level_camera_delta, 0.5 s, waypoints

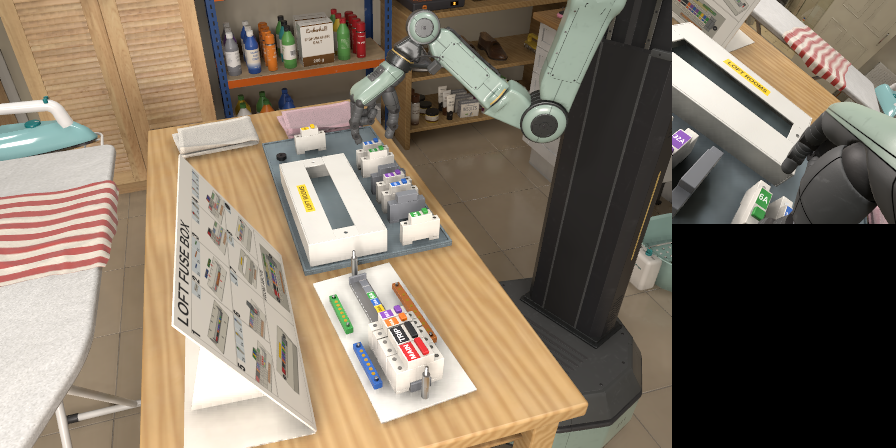R 56 620 1206, 0 100 -1, -96 0 -27, 35, tips 20 19 149, 19 93 150, 8 53 89, -13 48 80. Base. Camera 735, -3 59 81, 100 5 0

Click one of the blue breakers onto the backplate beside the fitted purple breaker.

R499505538500501500499t500499500i500500500m500500499r500500500 B500500500
